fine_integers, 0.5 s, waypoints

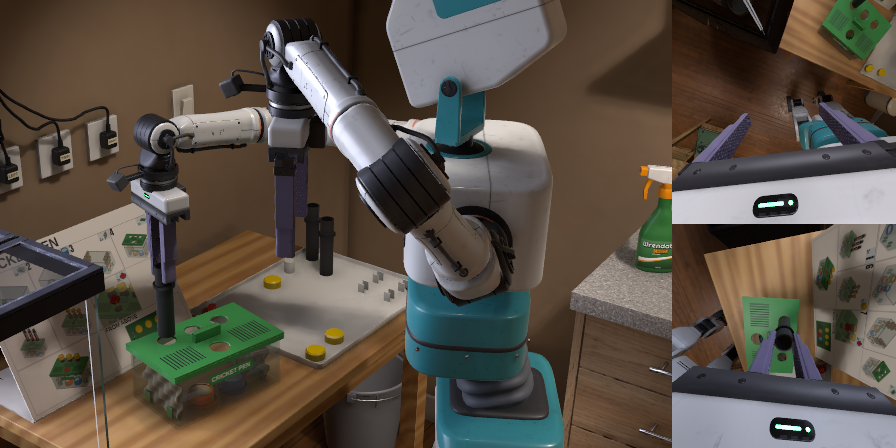R 575 -104 256, 0 0 -100, 68 -73 0, 30. L 300 220 500, 0 0 -100, 0 -100 0, 128. Base. Camera 135 1491 1063, 8 -91 -40, -100 -9 2
57548,-10407,25577,-29231,-11455,-15,3029,30044,21978,49974,31409,-2,11,12800,0,0,0

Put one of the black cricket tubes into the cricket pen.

57554,-10481,24365,-29239,-11457,-37,2243,30045,22004,49971,31411,-3,13,12800,-1,1,0
